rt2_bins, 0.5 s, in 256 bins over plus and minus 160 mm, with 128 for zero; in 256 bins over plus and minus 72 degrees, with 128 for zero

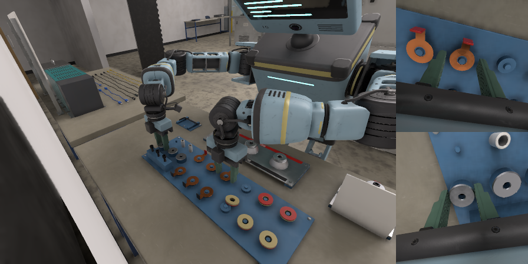R 582 -271 903, -1 -1 -100, 2 100 -1, 38. L 542 13 907, -1 0 -100, 2 100 0, 48. Base. Camera 882 293 1347, -55 -64 -54, -72 69 -7

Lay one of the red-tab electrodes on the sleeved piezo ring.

0 128 128 128 128 128 128 187 128 128 127 128 128 128 178 128 128 128
